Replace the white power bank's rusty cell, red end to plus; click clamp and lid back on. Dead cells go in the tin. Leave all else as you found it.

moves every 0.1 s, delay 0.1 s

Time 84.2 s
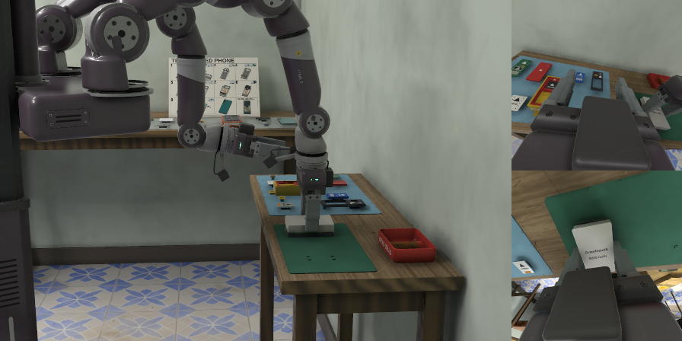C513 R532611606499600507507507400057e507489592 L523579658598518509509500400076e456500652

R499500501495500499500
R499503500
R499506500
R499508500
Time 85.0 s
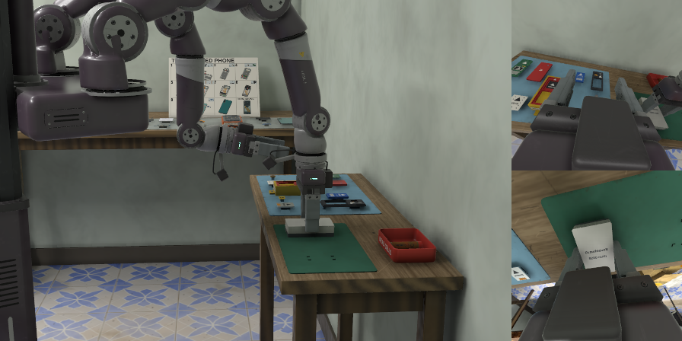C513 R532612607500600499507499400057e507491595 L522579658598518509509500400076e456501652

R499497499
R499495499
hold
hold
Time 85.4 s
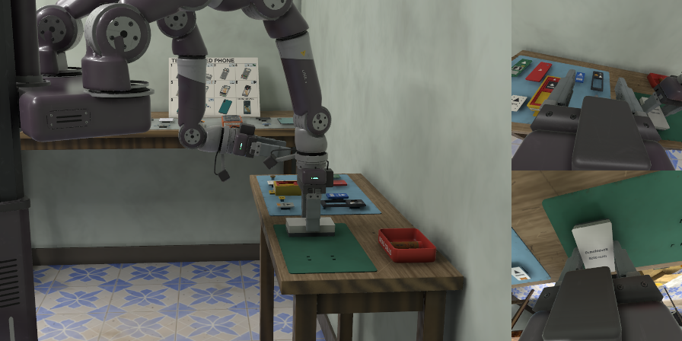C513 R532612607500600500507500400057e507489595 L523579658598518509509500400076e456501652

hold
hold
hold
R499501501
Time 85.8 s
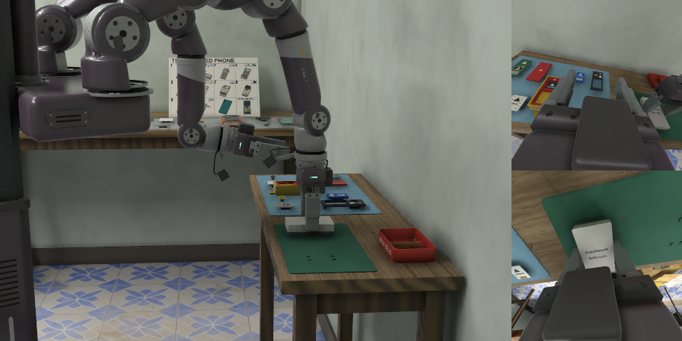C513 R532611607500600500507500400057e506489595 L523579658598518509509500400076e456500652

R499503501
hold
R499500500500500500521
hold
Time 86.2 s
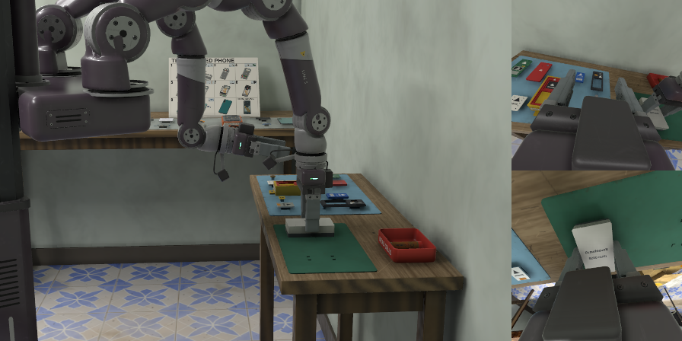C513 R532612607500600500507500400057e507490595 L523579658598518509509500400076e456500652

hold
hold
R498496500
R498485500
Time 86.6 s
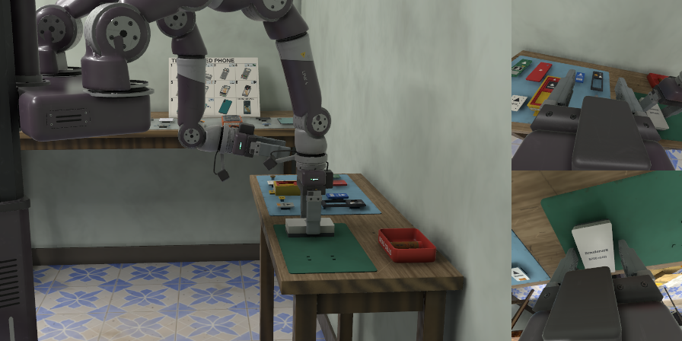C513 R532612607500600500507500400078e507490595 L523579658598518509509500400076e456500652

R499472500
R499461500
R499457500
R499462500
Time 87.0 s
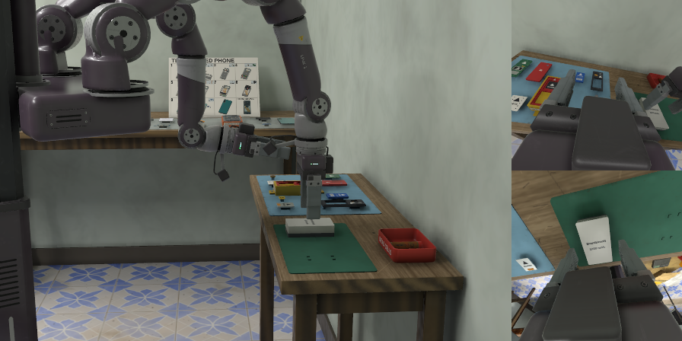C513 R532602607500600500507500400078e504481594 L523579658598518509509500400076e456500652

R499471500
R499484500
hold
hold
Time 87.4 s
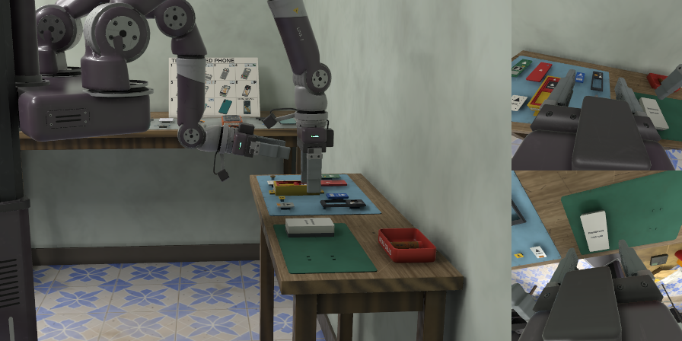C513 R532589607500600500507500400078e500471593 L523579658598518509509500400076e456500652

hold
hold
hold
hold
